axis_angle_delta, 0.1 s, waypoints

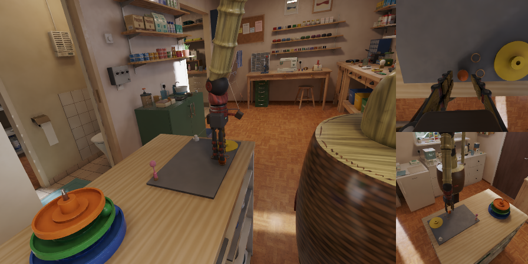R 511 -207 69, 0 0 -100, 18 -98 0, 49. Base. Camera 174 428 458, 53 -76 -37, -84 -54 -10

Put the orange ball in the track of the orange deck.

position: 0.1 0.0 -1.7; rotation: 0.36 0.93 0.01 0.1
base: 0.0 0.0 0.0
